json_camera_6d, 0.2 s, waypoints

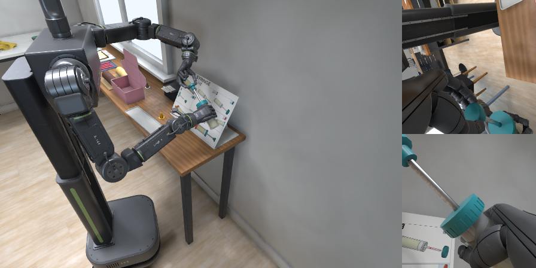R 42 -103 1087, 45 -5 89, 75 -53 -41, 0, tips 14 30 102, 18 47 103, 4 35 98, -10 41 100, -23 54 91. L -47 -225 1077, 48 87 -15, 88 -48 1, 24, tips 13 -18 105, 20 -54 105, 5 -55 105, -8 -35 47, -19 -35 42. Base. Camera 1725, 0 -77 -64
{"right": {"position": [0.042, -0.103, 1.087], "rotation": [-0.488, -0.849, 0.202, 0.747, -0.526, -0.406], "gripper": 0.000, "thumb": [0.014, 0.030, 0.102], "index": [0.018, 0.047, 0.103], "middle": [0.004, 0.035, 0.098], "ring": [-0.010, 0.041, 0.100], "little": [-0.023, 0.054, 0.091]}, "left": {"position": [-0.047, -0.225, 1.077], "rotation": [0.060, 0.136, 0.989, 0.877, -0.480, 0.013], "gripper": 0.024, "thumb": [0.013, -0.018, 0.105], "index": [0.020, -0.054, 0.105], "middle": [0.005, -0.055, 0.105], "ring": [-0.008, -0.035, 0.047], "little": [-0.019, -0.035, 0.042]}, "base": [0.000, 0.000, 0.000]}

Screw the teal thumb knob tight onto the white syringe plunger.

{"right": {"position": [0.042, -0.103, 1.087], "rotation": [-0.489, -0.849, 0.203, 0.748, -0.527, -0.403], "gripper": 0.000, "thumb": [0.014, 0.052, 0.093], "index": [0.017, 0.038, 0.101], "middle": [0.004, 0.034, 0.098], "ring": [-0.010, 0.040, 0.100], "little": [-0.023, 0.053, 0.091]}, "left": {"position": [-0.045, -0.226, 1.076], "rotation": [0.580, -0.184, 0.794, 0.662, -0.462, -0.590], "gripper": 0.009, "thumb": [0.013, -0.033, 0.101], "index": [0.019, -0.047, 0.103], "middle": [0.005, -0.047, 0.102], "ring": [-0.008, -0.035, 0.048], "little": [-0.018, -0.035, 0.042]}, "base": [0.000, 0.000, 0.000]}
